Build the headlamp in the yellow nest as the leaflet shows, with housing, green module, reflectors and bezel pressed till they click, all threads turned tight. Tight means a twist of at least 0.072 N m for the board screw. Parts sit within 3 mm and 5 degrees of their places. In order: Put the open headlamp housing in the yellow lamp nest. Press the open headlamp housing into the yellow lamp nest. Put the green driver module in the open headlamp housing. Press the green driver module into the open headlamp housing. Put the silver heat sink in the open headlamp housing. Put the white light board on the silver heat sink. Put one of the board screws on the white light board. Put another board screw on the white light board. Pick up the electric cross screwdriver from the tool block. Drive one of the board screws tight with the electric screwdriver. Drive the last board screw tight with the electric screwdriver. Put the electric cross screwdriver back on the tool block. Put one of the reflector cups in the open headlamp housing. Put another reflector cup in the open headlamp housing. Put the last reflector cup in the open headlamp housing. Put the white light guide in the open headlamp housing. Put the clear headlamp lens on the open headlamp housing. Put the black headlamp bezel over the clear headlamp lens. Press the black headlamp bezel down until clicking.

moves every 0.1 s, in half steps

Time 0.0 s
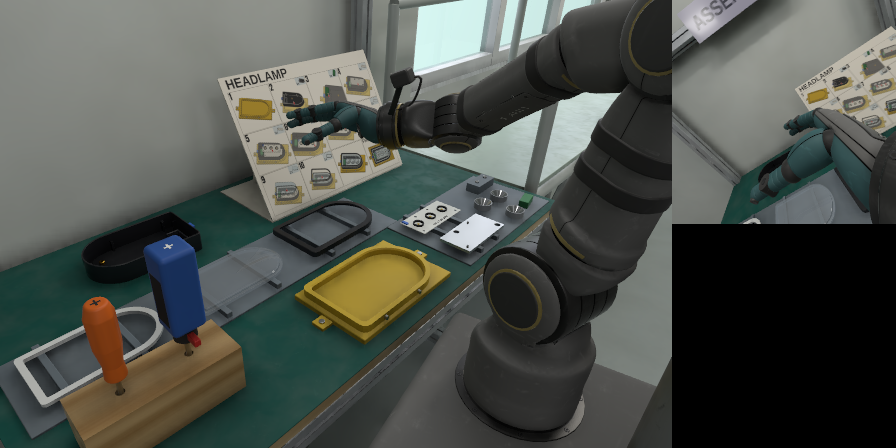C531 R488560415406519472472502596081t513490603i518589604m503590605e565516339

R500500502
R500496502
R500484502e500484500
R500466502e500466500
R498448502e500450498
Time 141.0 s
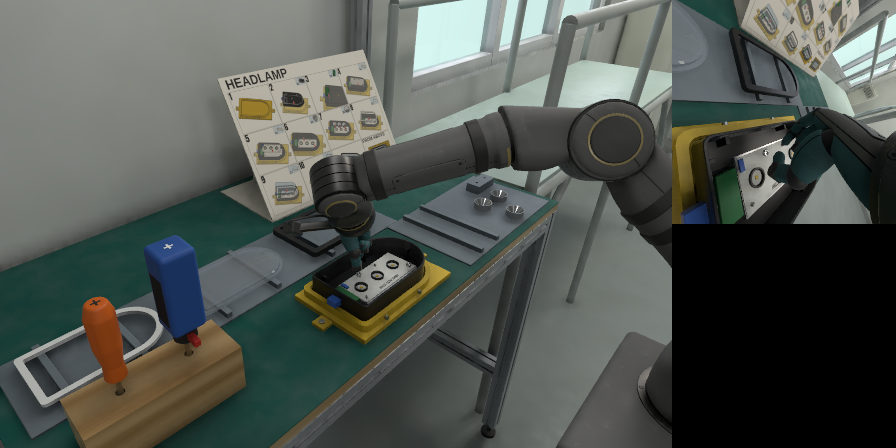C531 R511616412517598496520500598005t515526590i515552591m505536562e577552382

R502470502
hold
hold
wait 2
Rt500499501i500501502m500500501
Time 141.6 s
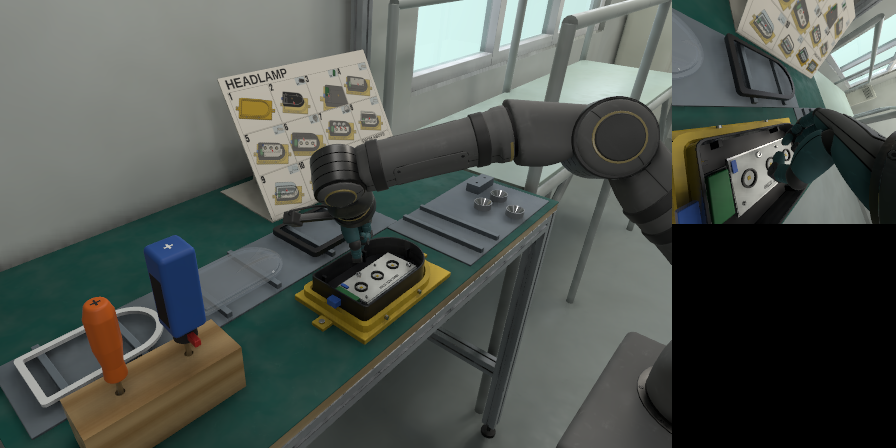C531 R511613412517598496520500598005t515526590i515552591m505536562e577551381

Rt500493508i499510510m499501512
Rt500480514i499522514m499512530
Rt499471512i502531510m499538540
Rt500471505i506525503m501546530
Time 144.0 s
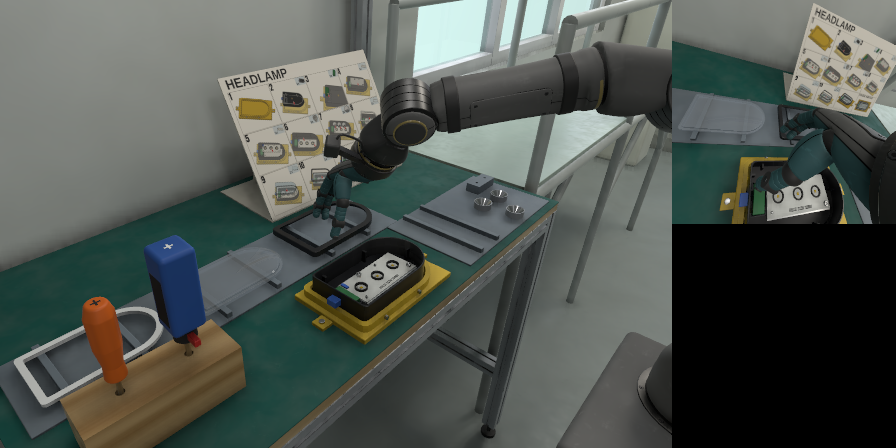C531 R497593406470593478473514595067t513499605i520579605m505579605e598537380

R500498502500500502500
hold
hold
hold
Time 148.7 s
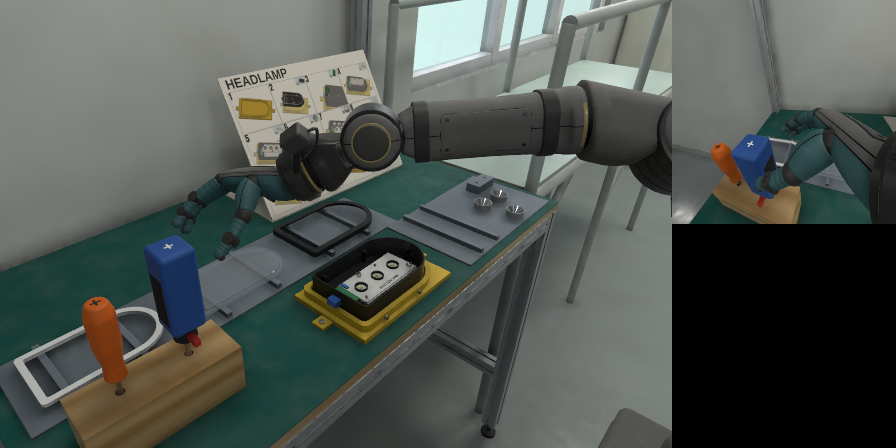C531 R463573364443561445431500572067t513499605i520579605m505579605e587545361

R494510491
R485520481500498500500
R475532471
R470534468
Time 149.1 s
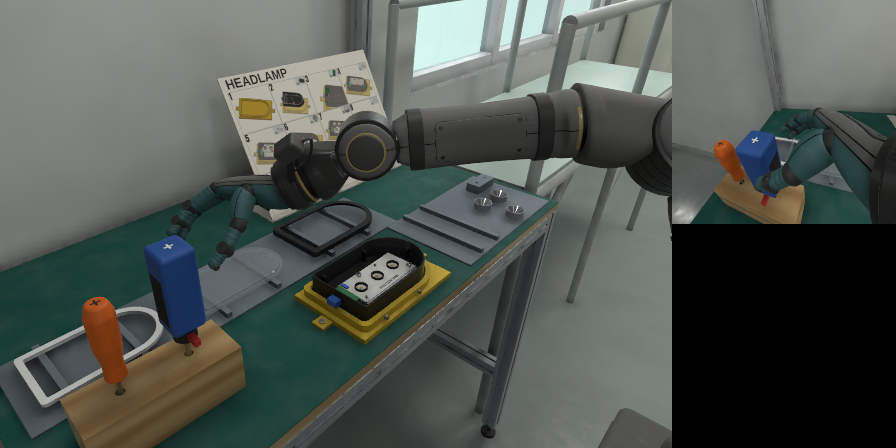C531 R462575362444562445430500572067t513499605i520579605m505579605e585545361

R471532470
R476526477t500502500i500497500m500497500
R483520482t500504500i500498500
R490514490t501517500i499492501m500491500
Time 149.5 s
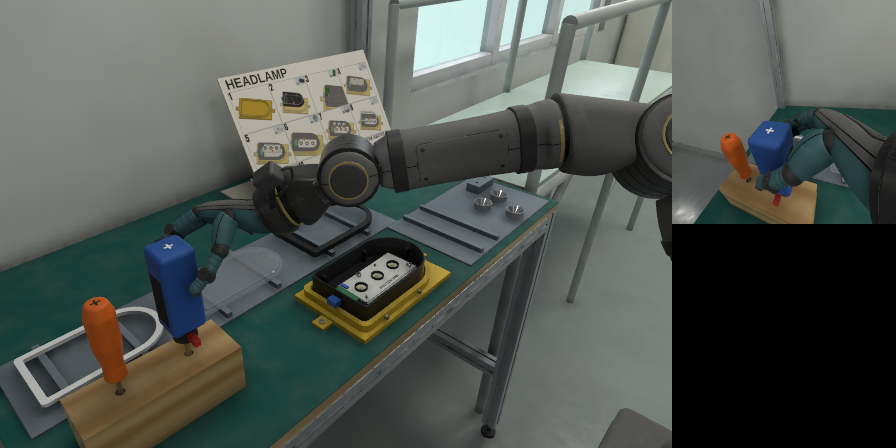C531 R457581357444562445430500571064t513501605i520578605m505577605e580545359

R493508493t500501500i500499500m500499500
Rt500513500i500492500m500493500
Rt499494499i500502499m500503500
Rt500499499i500500499m500498500
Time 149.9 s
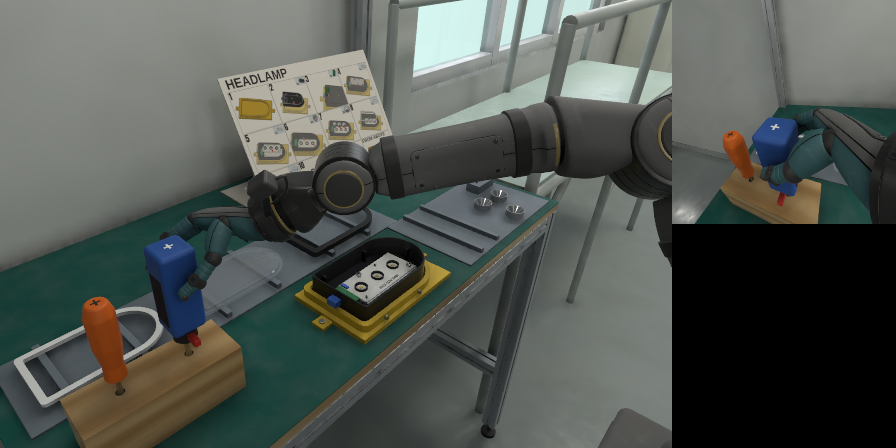C531 R456582356444562445430500571048t513511605i520572606m505571605e579544358

Rt500502500i500496500m500494500
Rt500511500i500489500m500488500
Rt500512500i500487500m500488500
Rt500510500i500488500m500493500
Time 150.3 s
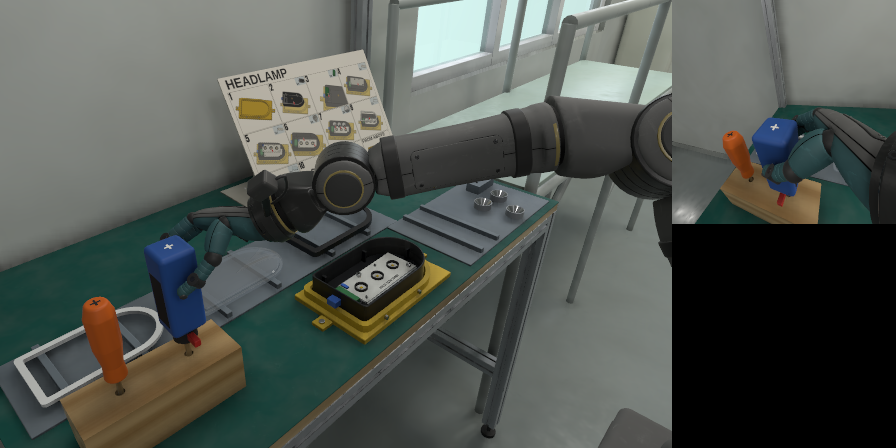C531 R456582356444562445430500571040t513514605i520566605m505565605e579544358

Rt501512498i500496499m500494498
Rt503528492i499490498m500488496
Rt504540484i498484496m499482493
Rt504537485i498483496m499481493
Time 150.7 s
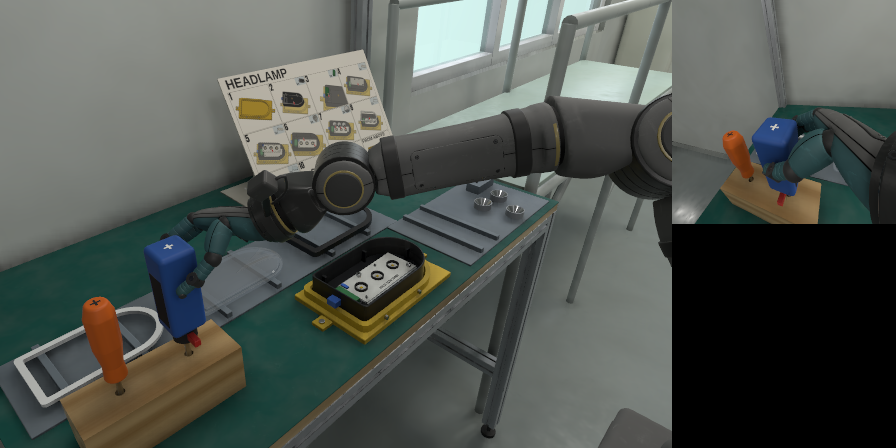C531 R456582356444562445430500571036t513516605i520564605m505564605e579544358

Rt504539483i498478494m499477491
hold
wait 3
R502488502
R502474502
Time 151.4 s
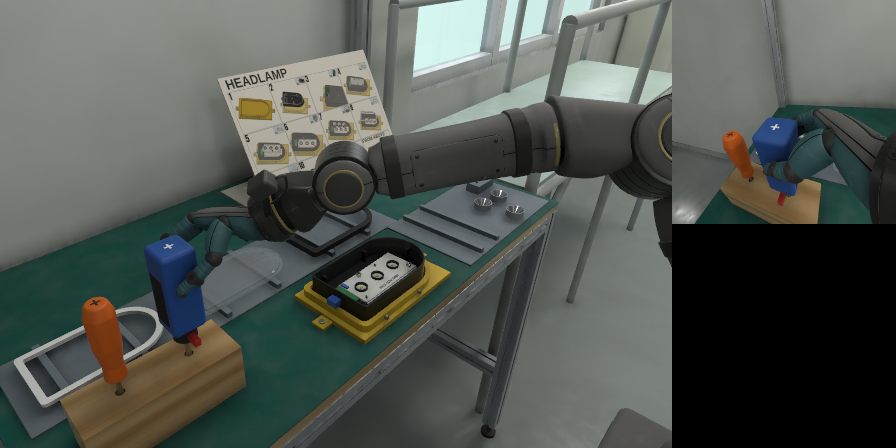C531 R456582356444562445430500571036t512516604i520564605m505564605e579544358

R502456502
R502440500e504498501
R502418500
R506402503
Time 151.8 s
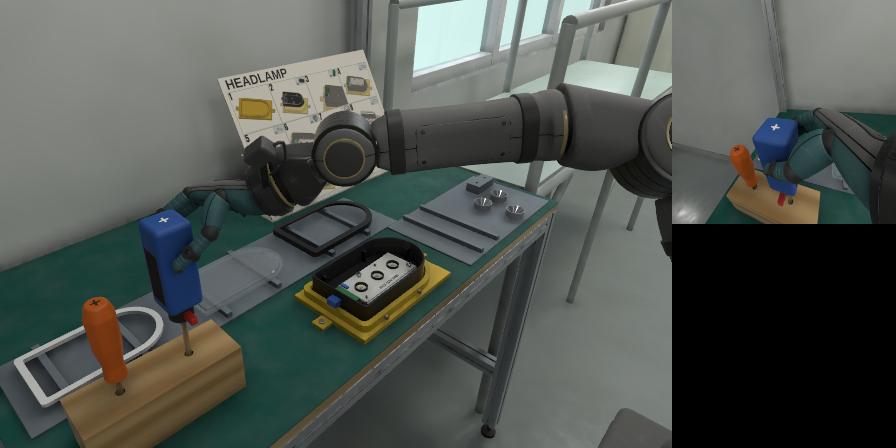C531 R456572356444562445430500571036t512516604i520564605m505564605e580544358

R526402521500502500500
R553416543500506500500
R581446567500508500500
R599476578500512500500
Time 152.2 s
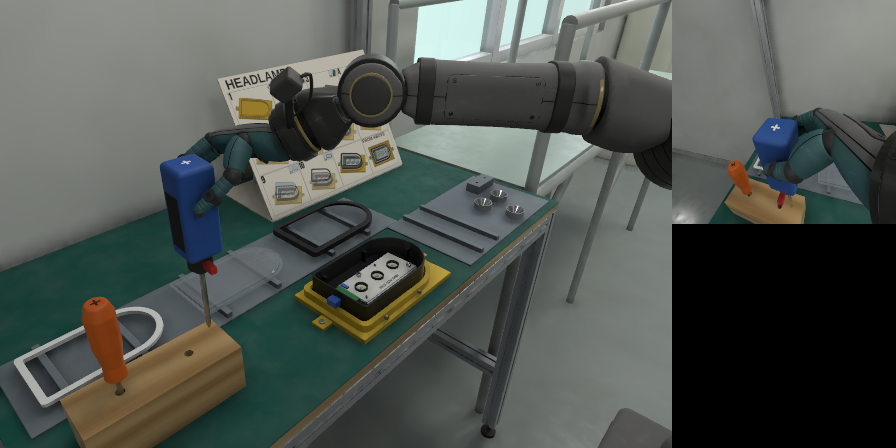C531 R464560363442562447432500574036t512516604i520564605m505564605e586542357

R610496586500512500500
R613504589502512500500e600502511
R615508591500512498500e597510513
R615508591500512498500e593516512
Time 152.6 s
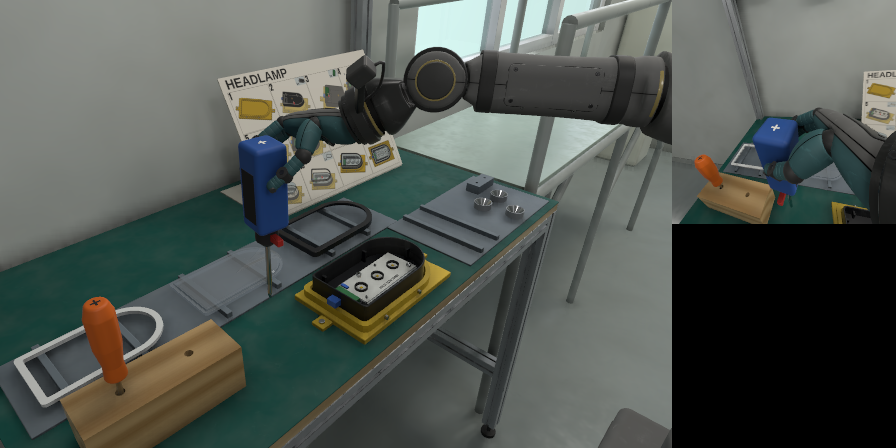C531 R482560377438562451438500578036t512516604i520564605m505564605e601541359

R615508591500514498500e590520507
R615506591500514500500
R615506591500514500500
R615506591500512500500
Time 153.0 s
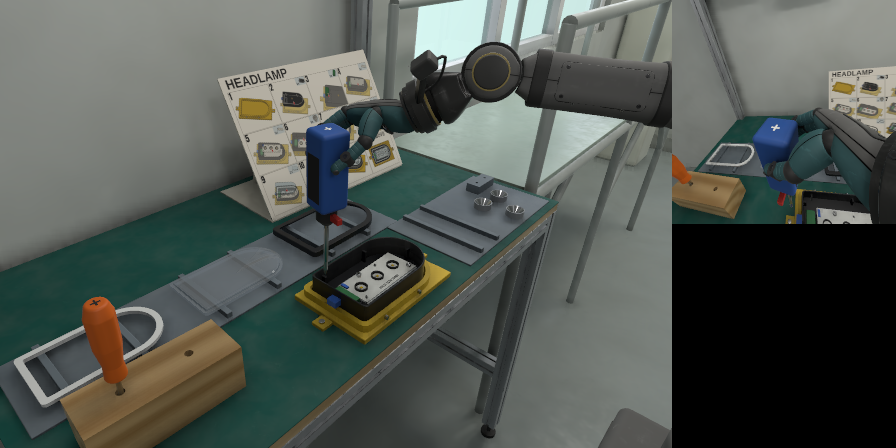C531 R500561392435562456444500583036t512516604i520564605m505564605e616544359

R615508591500512498500t506539483
R615508591500512498500
R615508591500514498500
R611510591500514498500
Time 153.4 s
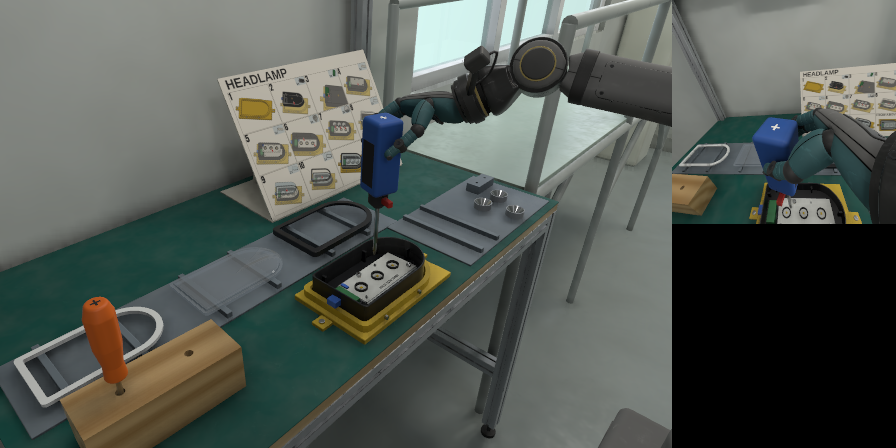C531 R518563407432563461450500587036t513516605i520564605m505564605e626549359

R602518583500512498500
R588530570500510498500e542536504
R560542548
R534550527500504500500
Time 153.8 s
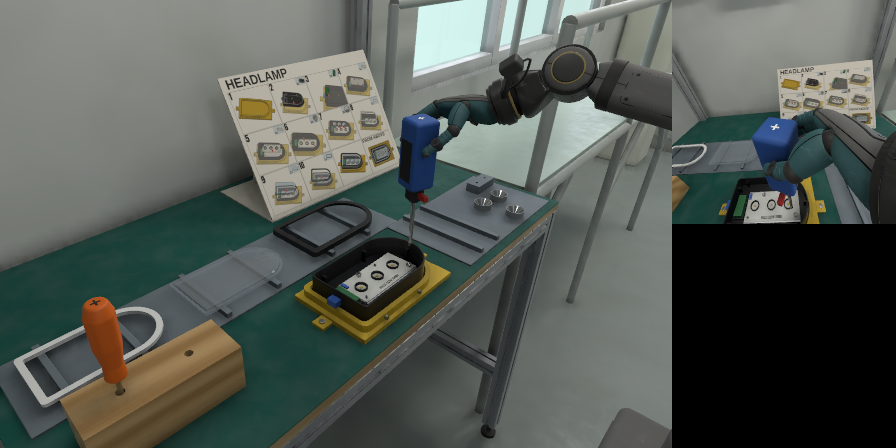C531 R531568418431563465455500589036t513516605i520564605m505564605e634554359

R512546511
R504538503
R500524500
hold
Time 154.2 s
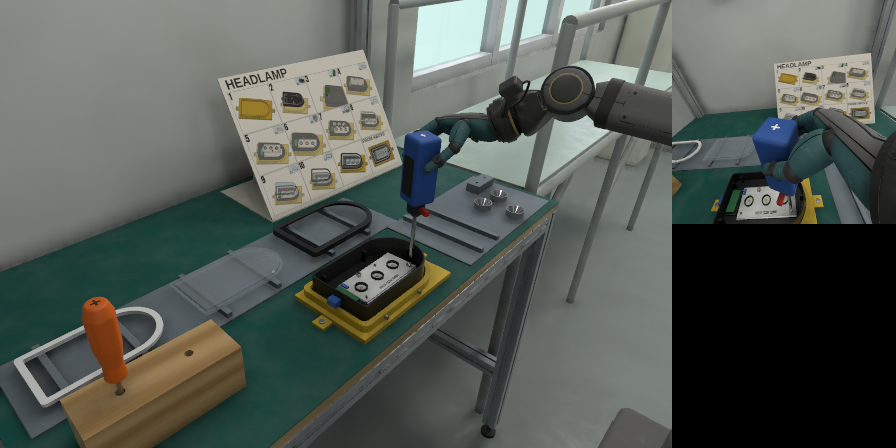C531 R532574418430563465456500590036t513516605i520564605m505564605e636557360

hold
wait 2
R500498502
R502502502
R501504504
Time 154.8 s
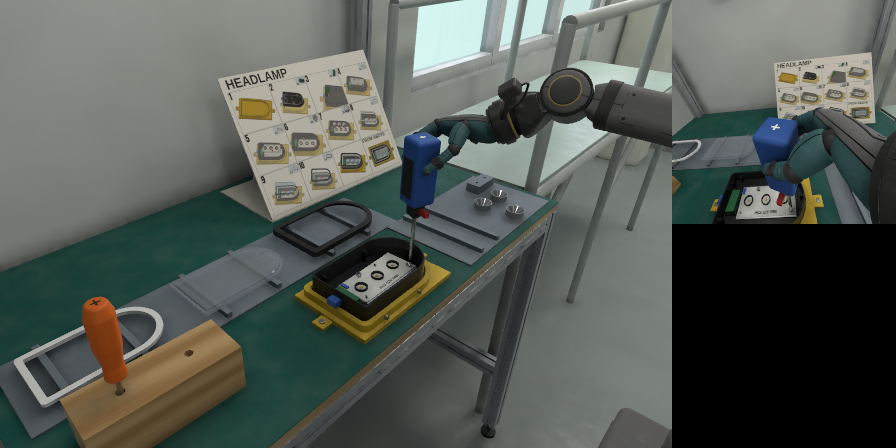C531 R532575418430563465456500590036t513516605i520564605m505564605e636557360

R501508504
R500508502
R500508502
R500508500
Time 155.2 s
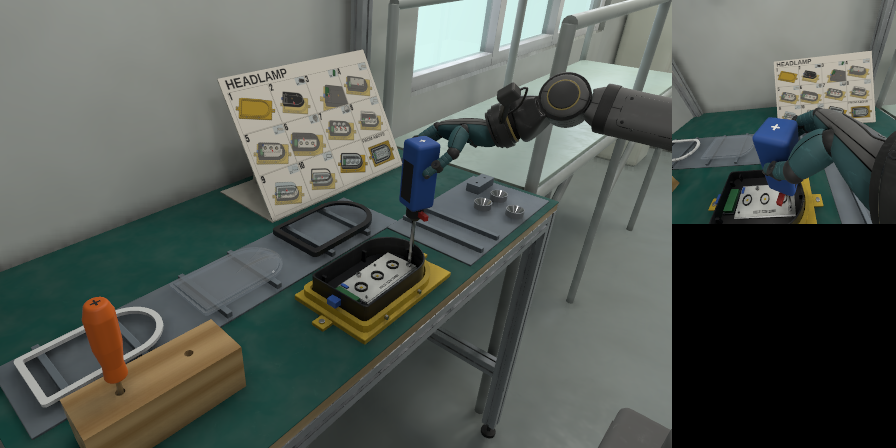C531 R532576419430563466456500590036t513516605i520564605m505564605e636558360

R500508500
R500506500
R500504500
hold
R500498500
hold
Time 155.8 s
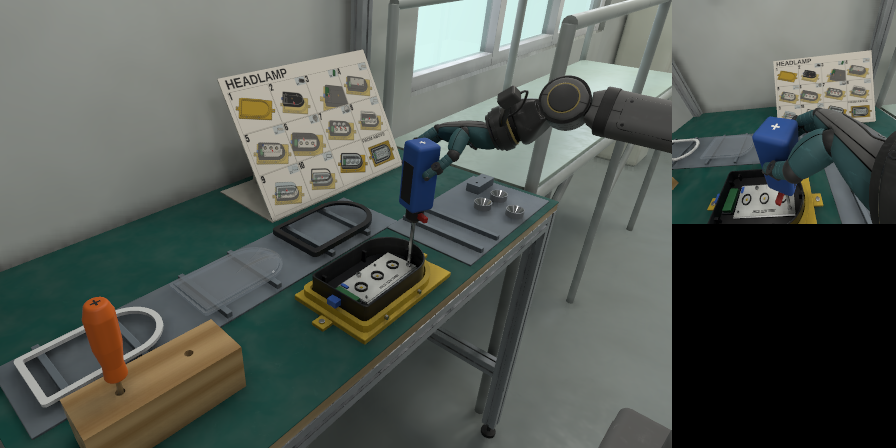C531 R532577419430563466456500590036t514516605i521564605m505564605e636558360

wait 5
R500502500
R500504500
R500506500
hold
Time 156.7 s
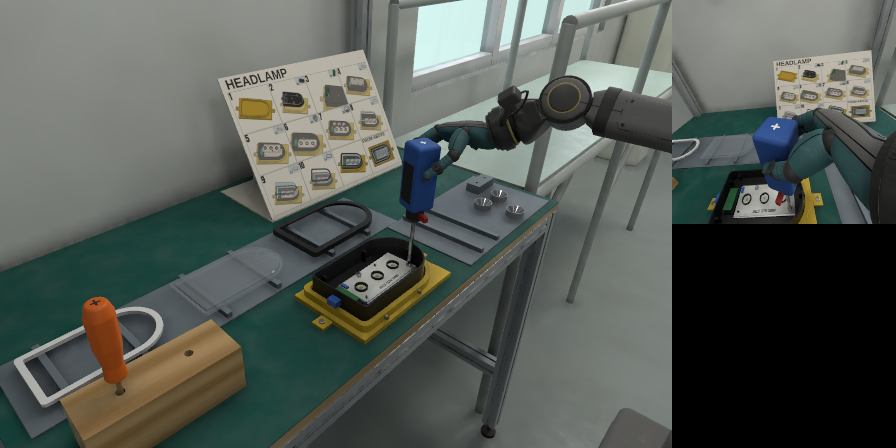C531 R532577419430563466456500590036t514516605i521564605m505564605e636558360

R498506502
hold
hold
hold
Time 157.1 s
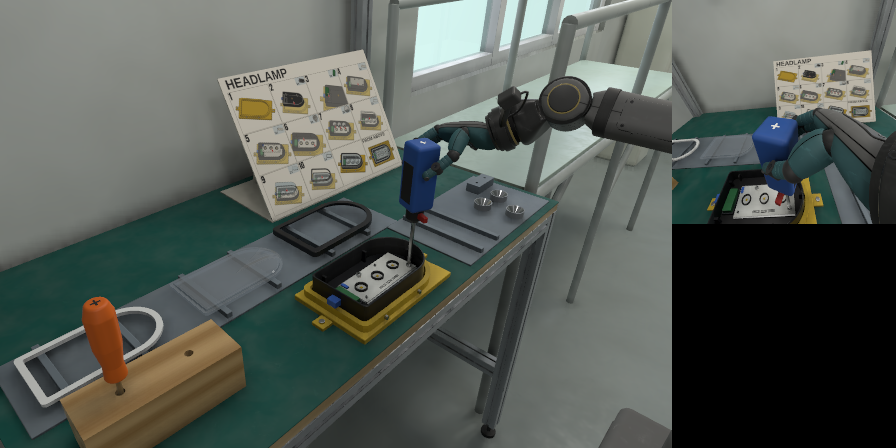C531 R532577419430563466456499590036t514516605i521564605m505564605e636558361

hold
hold
R500506500
hold
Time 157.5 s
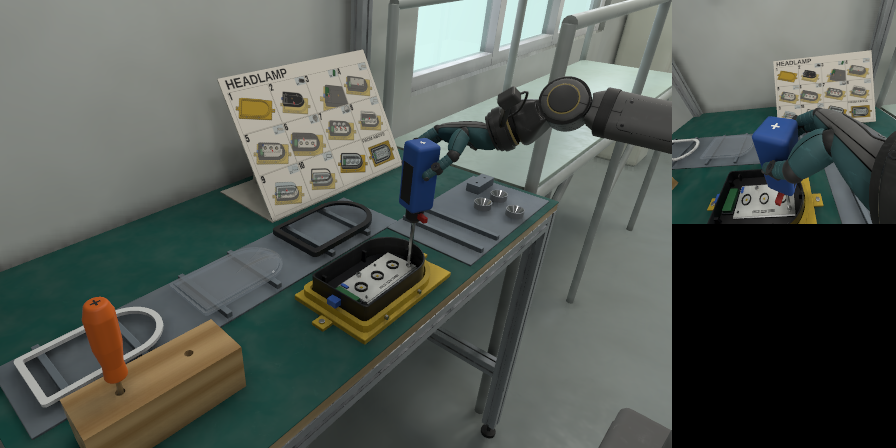C531 R532577419430563466456499590036t514516605i521564605m505564605e636558361

hold
R498504500
hold
R498506500
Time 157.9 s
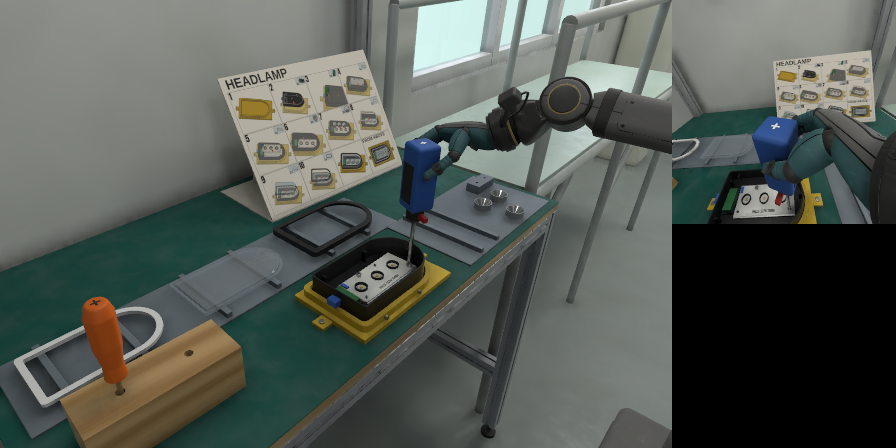C531 R532577419430563466456499590036t514516605i521564605m505564605e636558360

hold
Rt502539484
hold
hold
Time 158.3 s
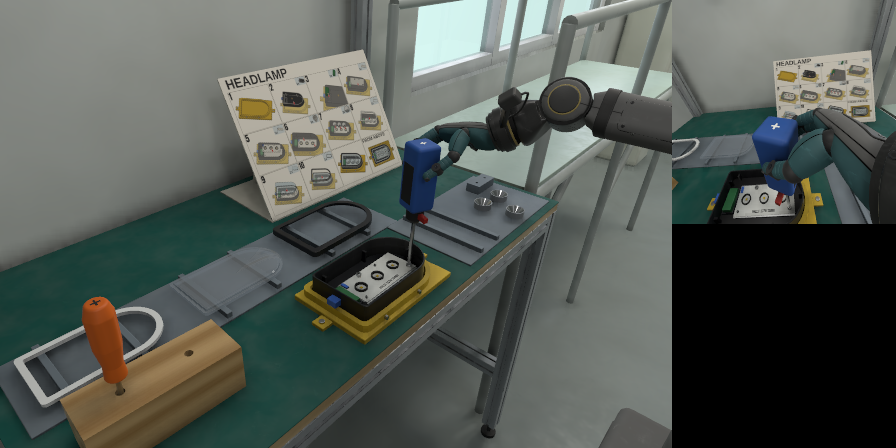C531 R532577419430563466456499590036t514516605i521564605m505564605e636558360

hold
hold
hold
hold
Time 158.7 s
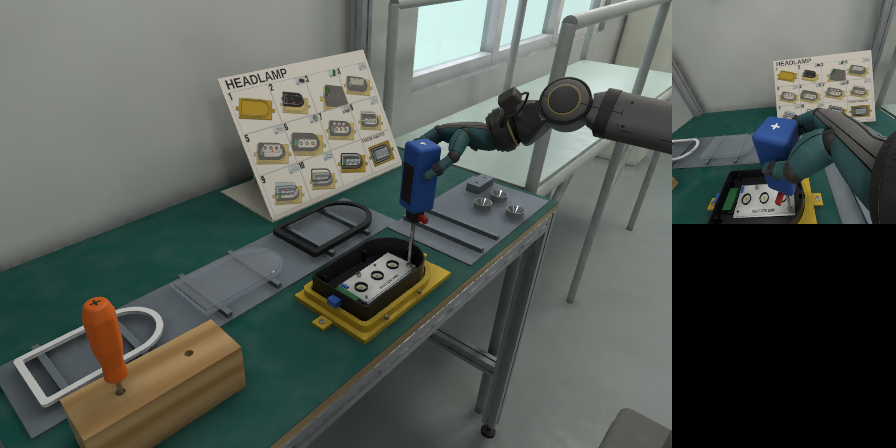C531 R532577419430563466456499590036t514516605i521564605m505564605e636558360

hold
hold
hold
hold
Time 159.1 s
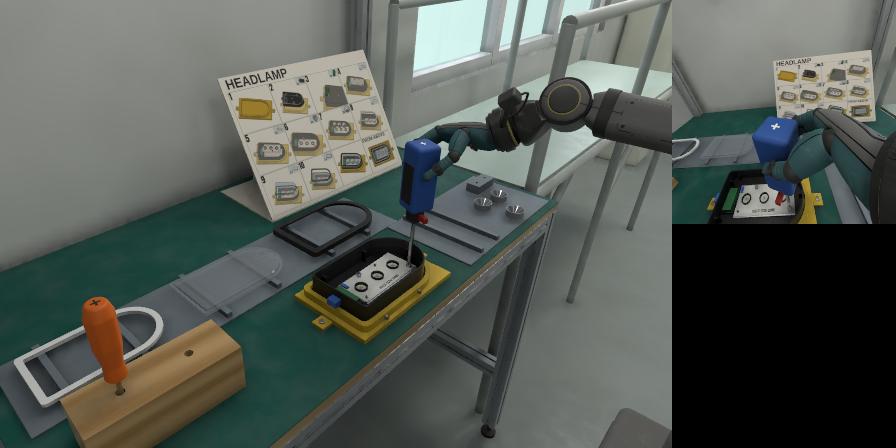C531 R532577419430563466456500590036t514516605i521564605m505564605e636558360

hold
hold
hold
R498506502
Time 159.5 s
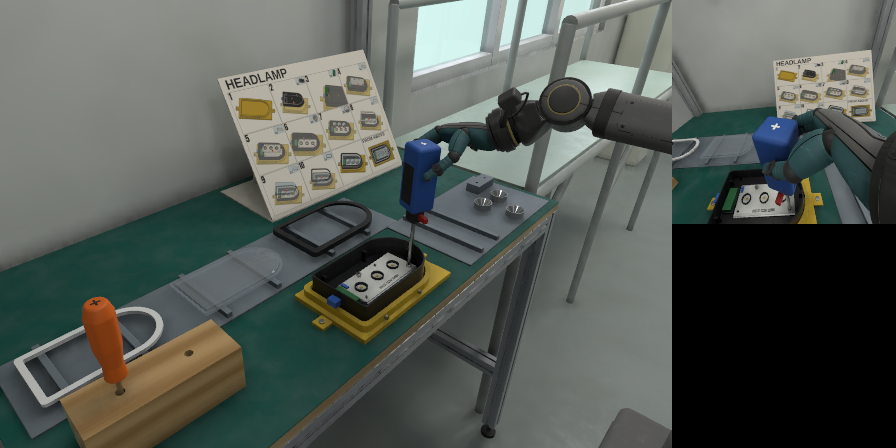C531 R532577419430563466456500590036t514516605i521564605m505564605e636558360

hold
hold
hold
hold
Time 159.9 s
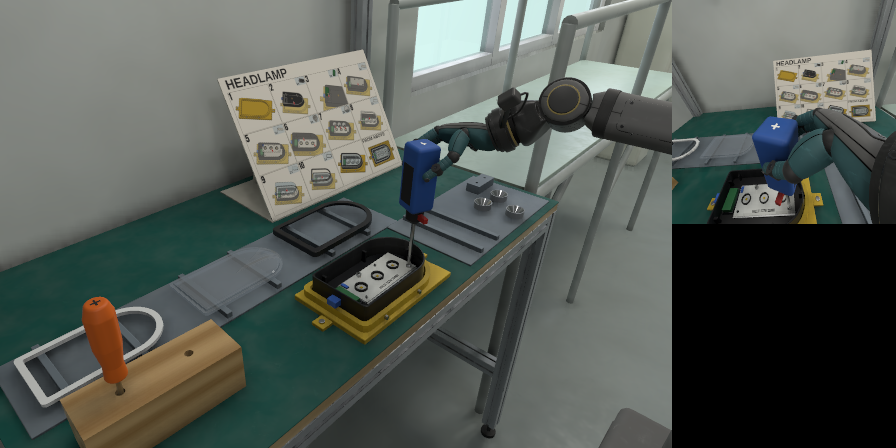C531 R532578419430563466456500590036t514516605i521564605m505564605e636558361

hold
hold
hold
R498506500
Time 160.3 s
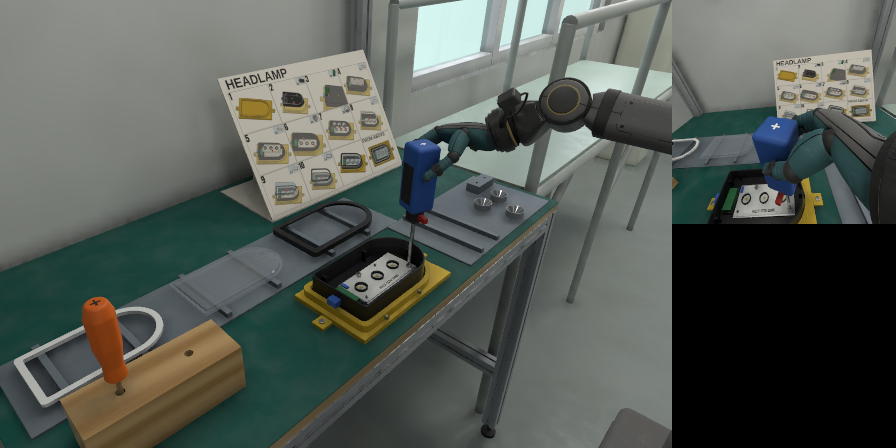C531 R532578419430563466456500590036t514516605i521564605m505564605e636558361

hold
hold
hold
hold
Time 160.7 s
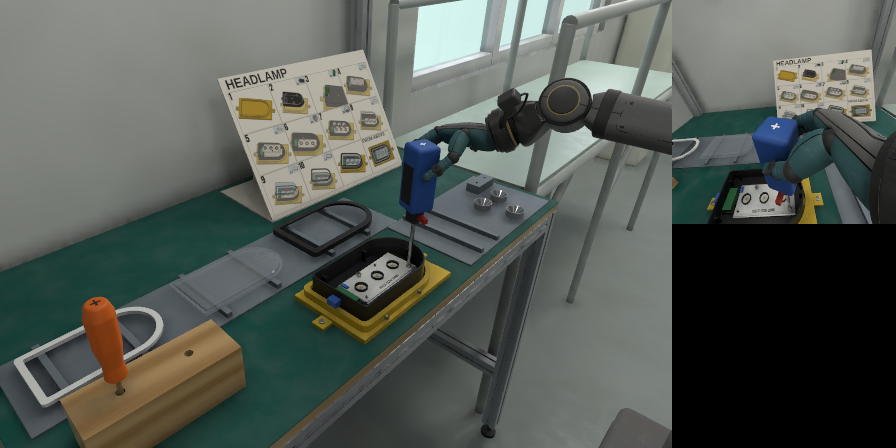C531 R532578419430563466456500590036t514516605i521564605m505564605e636558361

hold
hold
hold
hold
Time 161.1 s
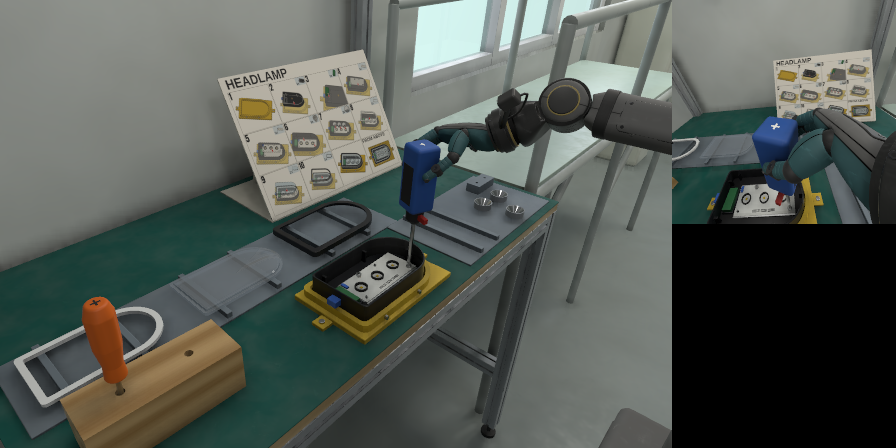C531 R532578419430563466456500590036t514516605i521564605m505564605e636558361

hold
hold
hold
hold
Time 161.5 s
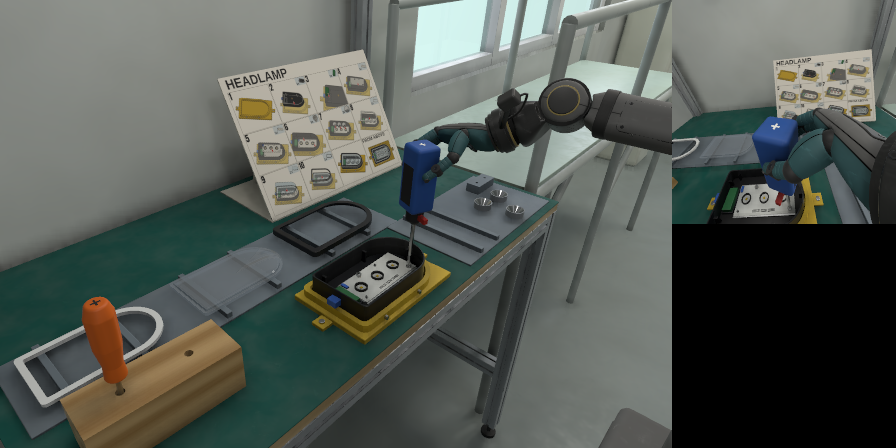C531 R532578419430563466456500590036t514516605i521564605m505564605e636558361

R500506500
hold
hold
R498506502
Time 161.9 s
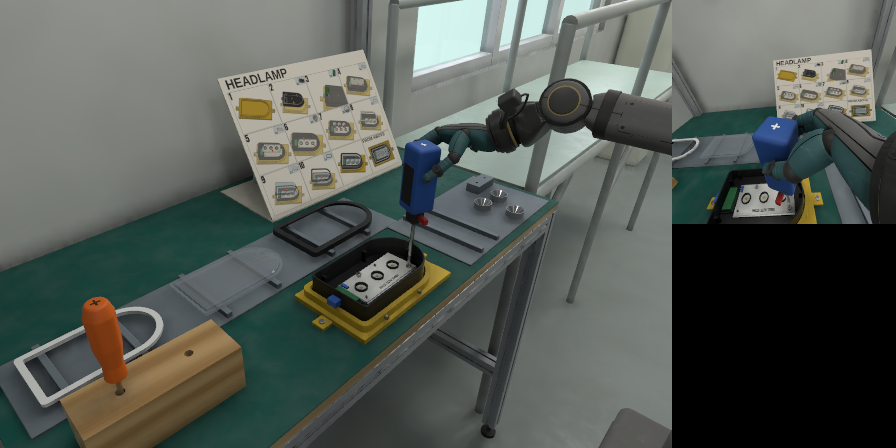C531 R532578419430563466456500590036t514516605i521564605m505564605e637558360

hold
hold
hold
Rt501539484i497478494
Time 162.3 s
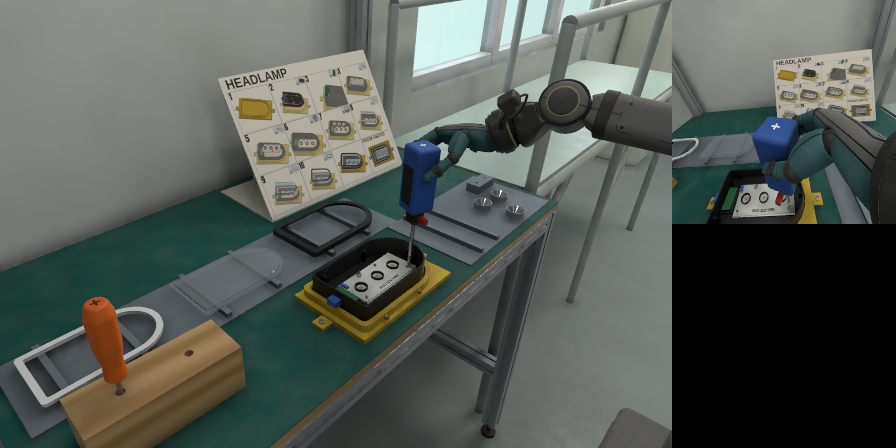C531 R532578419430563466456500590036t514516605i521564605m505564605e636558361

hold
hold
hold
hold
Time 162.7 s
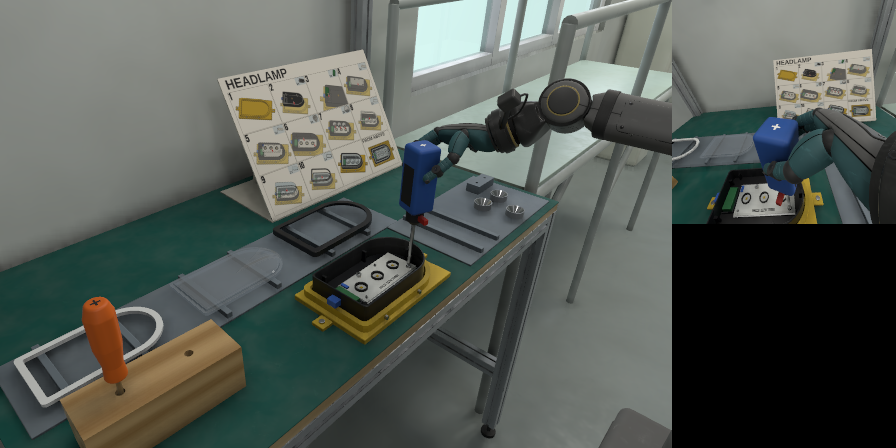C531 R532578419430563465455500590036t513516605i520564605m505564605e636558361

hold
hold
hold
hold
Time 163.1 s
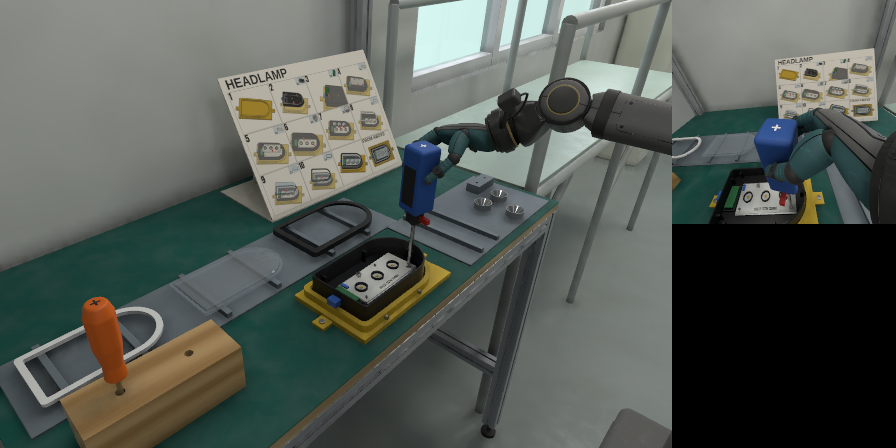C531 R532578418431563464454500589035t509516604i520563605m506564606e636559361

Rt507538485i497480494
hold
R501506506t509538485i497479494m499476490
hold
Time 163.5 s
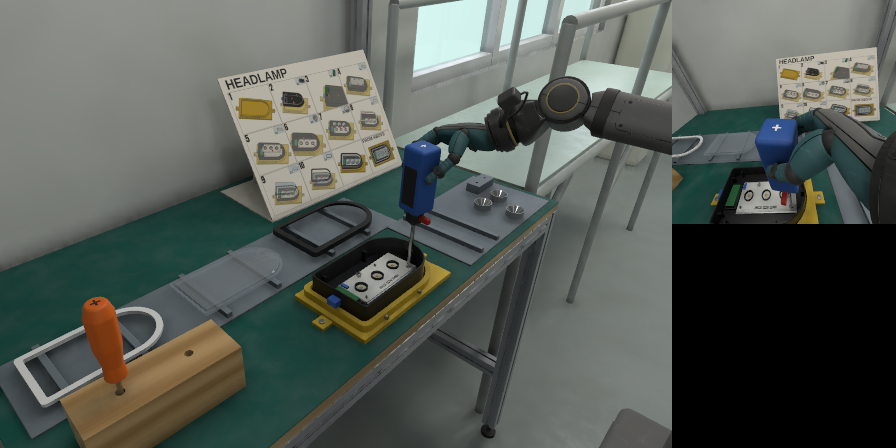C531 R532578418431563463453501589035t509516604i520563606m507565606e636559361

hold
hold
R499502506502494500500t509539484
R498500508502482500500
R496498509502472500500
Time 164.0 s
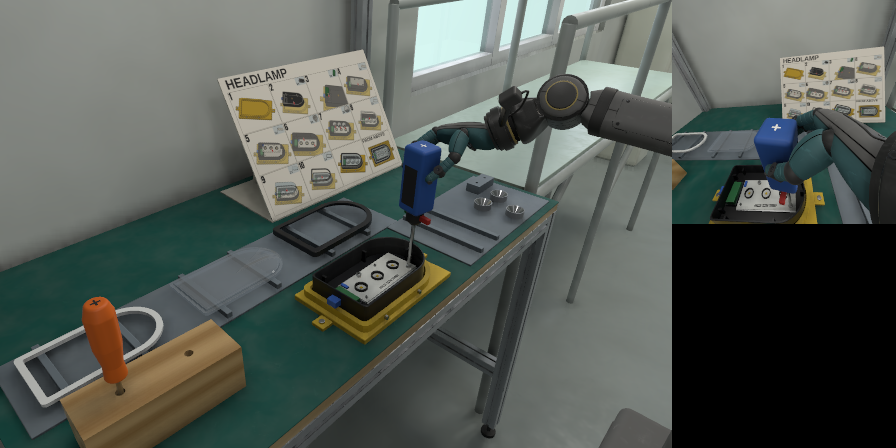C531 R532578418434563459448501585036t511516604i520563606m508564606e636561363

R497496507502468500500
R497494506502476500500
R498490502
R500490500t507540484
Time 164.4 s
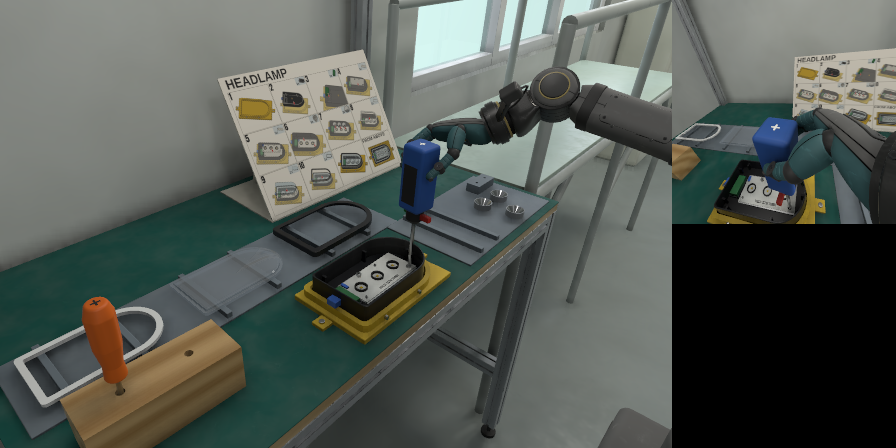C531 R532577419440563451438501578036t513515604i520563606m507564606e633565368

hold
hold
hold
R500490500t504539484m498479491
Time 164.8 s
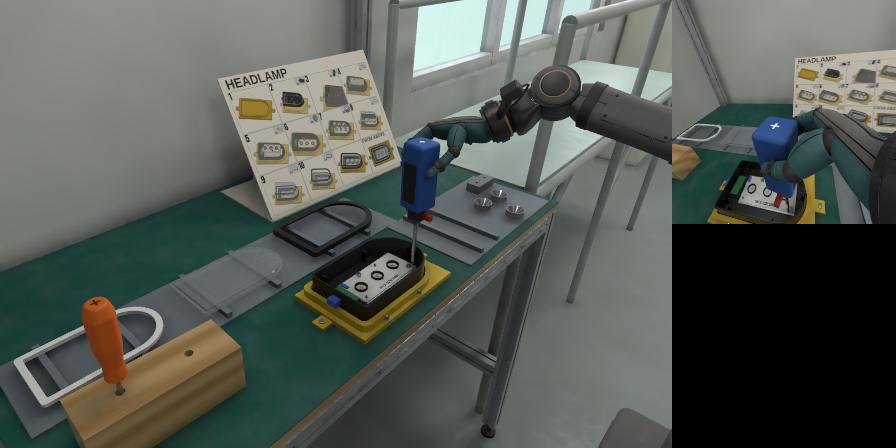C531 R532577419440563451437500578036t515515605i520563606m507563605e633565368

R498484500
R492476498500502500500
R483476495500506500500t503540483
R466482487500510500500
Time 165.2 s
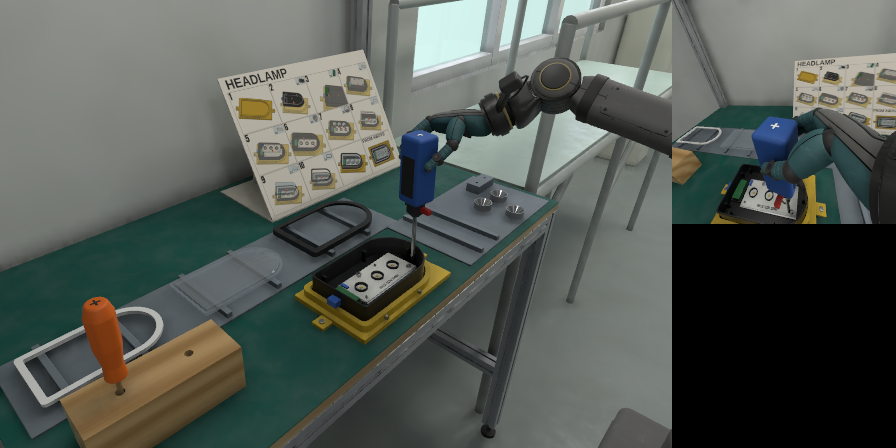C531 R531573418439563453439500579036t515515605i519563605m506563605e632564368

R447490480500516500500
R426496473500520500500
R410498468500524500500
R414498469502524500500
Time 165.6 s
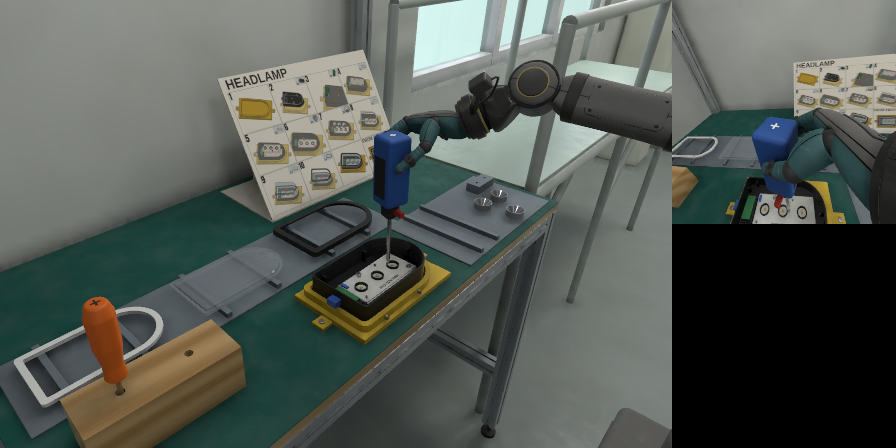C531 R519573414434563459448501585036t515515605i519563605m506563605e628557366

R430498474502522500500
R452502483
R469506490500510500500
hold
